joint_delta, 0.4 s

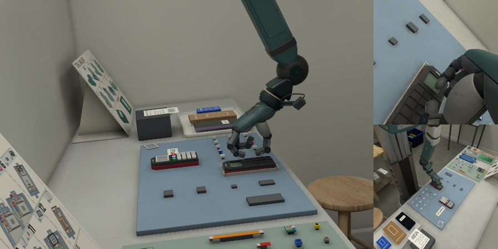R joints -7 92 112 -62 -1, 403 54 841, 2 0 -100, 99 12 2, 13, tips 17 27 106, 17 67 108, 6 43 74. Torso joints 951. Camera 462 1191 1249, 8 -96 -26, -99 -5 -9

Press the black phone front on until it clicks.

R499522476500510500t500500500i500500499m500500500
